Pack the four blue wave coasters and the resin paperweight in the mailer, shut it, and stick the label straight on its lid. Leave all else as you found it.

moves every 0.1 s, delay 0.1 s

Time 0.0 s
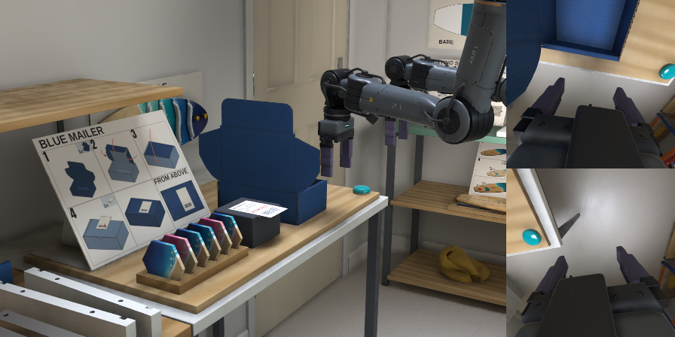C515 R606615756500600500554500584094e673569695 L551614669500600500554500584094e605568597

hold
R500498500 L500498500
R500493500e500493500 L500493500e500493500
R500486500e500485500 L500486500e500485500
R499480501e500480500 L500481500e500480500
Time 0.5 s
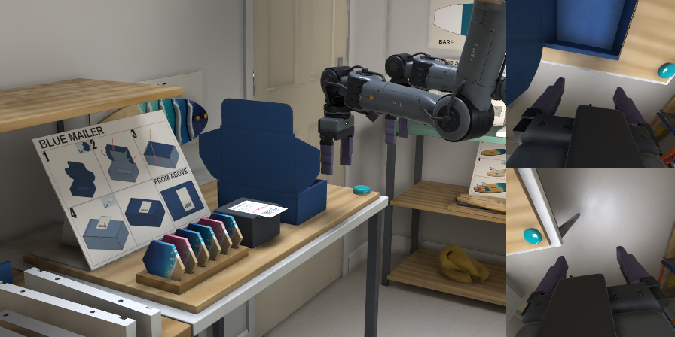C515 R606613756500600500554500584094e673568695 L551612669500600500554500584094e605567597

R500476500e500479500 L500477500e500479500
R500475500e500479500 L500475500e500479500
R500477500e500480500 L500476500e500479500
R500479500e500480500 L500479500e500480500
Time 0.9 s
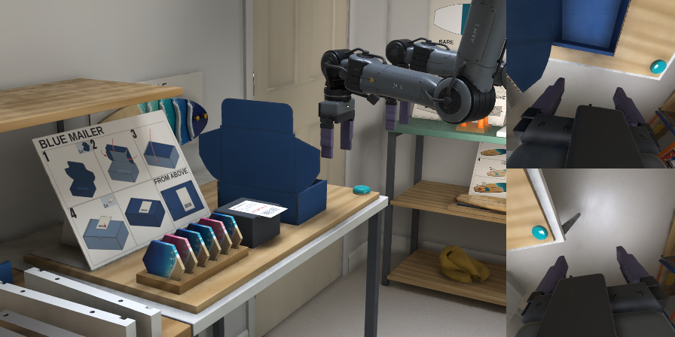C515 R606602756500600500554500584094e673558695 L551601669500600500554500584094e605557598

R500480500e500480500 L500480500e500480500
R500481500e500480500 L500480500e500480500
R500481500e500480500 L500481500e500480500
R500480500e500480500 L500481500e500480500
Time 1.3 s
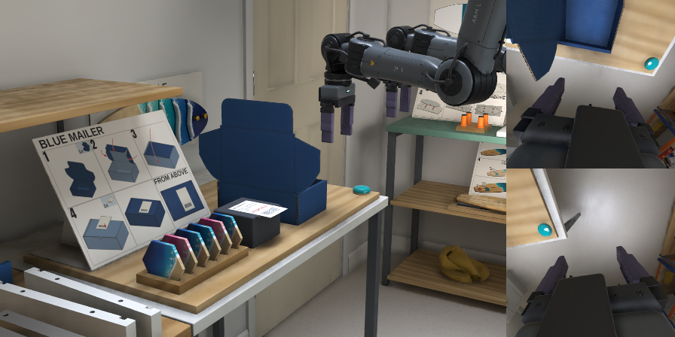C515 R606593756500600500554500584094e673549695 L551592669500600500554500584094e605548598

R500480500e500480500 L500480500e500480500
R500481500e500480500 L500480500e500480500
R500481500e500480500 L500481500e500480500
R500483500e500480500 L500484500e500480500
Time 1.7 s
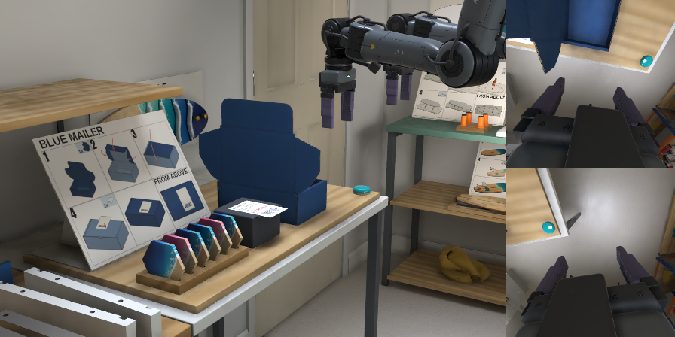C515 R606584756500600500554500584094e673540695 L551583669500600500554500584094e605539598

R500488500e501482500 L500489500e500482499
L500495500
hold
hold
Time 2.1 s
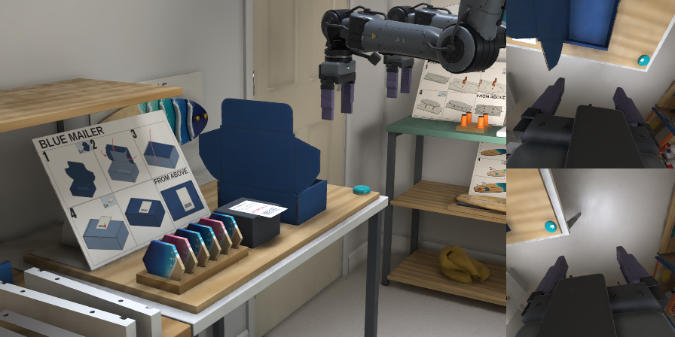C515 R606580756500600500554500584094e673533695 L551580669500600500554500584094e605532597

hold
hold
R498500496505498502495 L502499497501501502495
R495502490512496504485 L504498493503502505483
R493507482517493504500 L506498488504502507500
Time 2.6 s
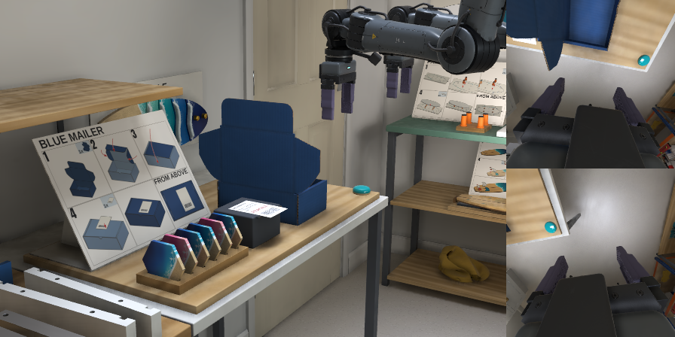C515 R605580755499600503553498585094e675534695 L551579669499600501555500584094e606533596

R490510476520490505471 L507498486506503510468
R487515473518488504500 L506499483506504511500
R487520471515486501500 L505501481506504510500
R485524470513485499483 L503501479507503511484
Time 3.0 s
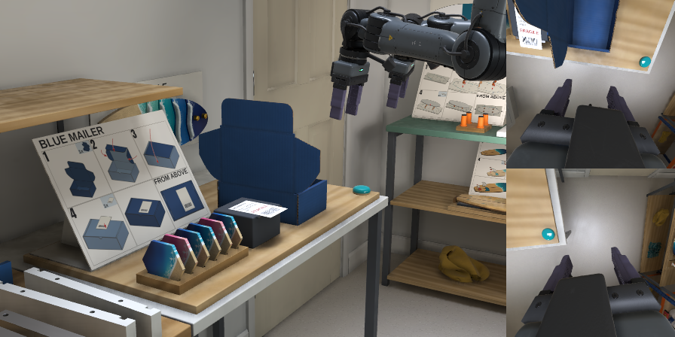C515 R601585745490595530542477588068e694532706 L554579663485599509559502581062e609534581

R484531467510481496500 L503504474508504512500
R483536463506477493489 L502507467508505513487
R483534464501475491500 L499508464508505513500
R483530466496474490500e479506486 L498509464507504513500e480470438
